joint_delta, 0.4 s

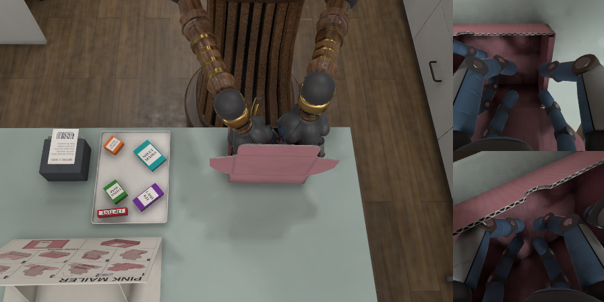R joints -74 -3 56 96 22 -79 -8, 549 -8 867, 15 40 -90, 88 37 30, 28, tips 0 -23 178, 25 0 179, 0 25 179, -24 -1 178. L joints -36 2 16 105 -3 -102 -28, 545 85 935, 10 0 -100, -68 73 -7, 55, tips 0 36 176, 38 0 179, 0 -39 179, -39 0 179. Torso joints 600. Base. Camera 1035 -171 2040, -40 4 -92, 2 100 4

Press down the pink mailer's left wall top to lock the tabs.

R501501501489501506495520t500480508i500500500m500500500r487501506 L502498502495506512498504t500505504i500500500m500500500r500500499 T498 B500500500
